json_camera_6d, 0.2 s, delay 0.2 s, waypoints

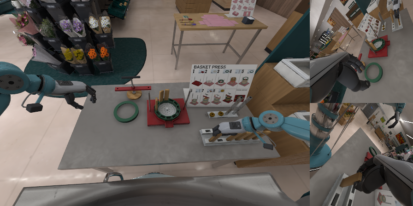R 332 161 591, 0 49 87, -99 -14 7, 15, tips 15 27 124, 24 65 125, 6 49 124. L -290 1 481, 0 60 80, -67 59 -45, 35, tips 15 -22 124, 24 -72 125, 7 -72 125. Base. Head -3 53. Camera 696, 0 -60 -80
{"right": {"position": [0.332, 0.161, 0.591], "rotation": [-0.154, 0.862, -0.483, -0.988, -0.137, 0.072], "gripper": 0.015, "thumb": [0.015, 0.027, 0.124], "index": [0.024, 0.065, 0.125], "middle": [0.006, 0.049, 0.124]}, "left": {"position": [-0.290, 0.001, 0.481], "rotation": [0.740, 0.536, -0.406, -0.672, 0.590, -0.447], "gripper": 0.035, "thumb": [0.015, -0.022, 0.124], "index": [0.024, -0.072, 0.125], "middle": [0.007, -0.072, 0.125]}, "base": [0.000, 0.000, 0.000], "head": [-0.051, 0.923]}

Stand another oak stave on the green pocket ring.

{"right": {"position": [0.332, 0.137, 0.559], "rotation": [-0.155, 0.862, -0.483, -0.988, -0.137, 0.072], "gripper": 0.000, "thumb": [0.017, 0.041, 0.120], "index": [0.023, 0.055, 0.123], "middle": [0.006, 0.043, 0.122]}, "left": {"position": [-0.290, 0.000, 0.482], "rotation": [0.748, 0.529, -0.401, -0.664, 0.599, -0.448], "gripper": 0.035, "thumb": [0.015, -0.021, 0.124], "index": [0.024, -0.072, 0.125], "middle": [0.006, -0.072, 0.125]}, "base": [0.000, -0.001, 0.000], "head": [-0.043, 0.923]}
